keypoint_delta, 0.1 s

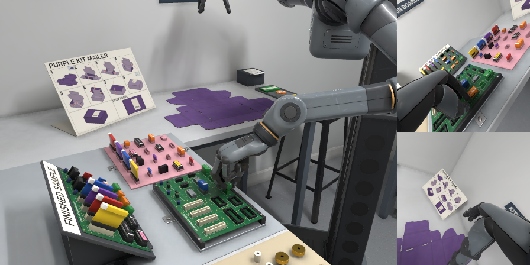R 64 103 1462, 0 100 0, -96 0 28, 96, tips 17 -13 122, 29 106 123, 6 107 125, -18 107 121. L 72 442 701, -12 99 0, 97 12 20, 4, tips 16 -36 123, 24 -55 124, 6 -60 124, -14 -43 56. Base. Camera 1342, 0 41 91, 100 0 0

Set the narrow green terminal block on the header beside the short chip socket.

R500500500 L499504501496499499505500500t499491497i500498501m500511495r500500500 B500500500
